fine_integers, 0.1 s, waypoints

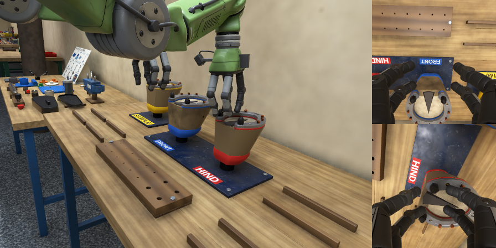R 531 -88 168, 4 -10 -99, 94 35 0, 38, tips 18 -28 146, 18 26 146, -18 23 146, -18 -23 146. L 424 117 205, 0 0 -100, 1 100 0, 59, tips 18 38 146, 18 -38 146, -18 -37 146, -18 38 146. Base. Camera 58 -527 346, 58 74 -33, 80 -60 6
53081,-8794,16841,17436,25027,-968,3822,1786,-2772,14621,1842,2649,14628,-1842,2292,14612,-1842,-2252,14562,42424,11657,20520,-145,-31391,-6,5924,1826,3756,14612,1842,-3769,14645,-1842,-3738,14605,-1842,3753,14644,0,0,0

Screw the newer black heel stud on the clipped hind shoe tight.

51081,-9793,19841,12094,28274,-431,6001,1786,-3772,14621,1842,3809,14633,-1842,3782,14636,-1842,-3737,14683,42393,11713,20507,-234,-31400,-5,5927,1844,3824,14609,1842,-3788,14614,-1842,-3699,14599,-1842,3765,14648,-70,-23,1
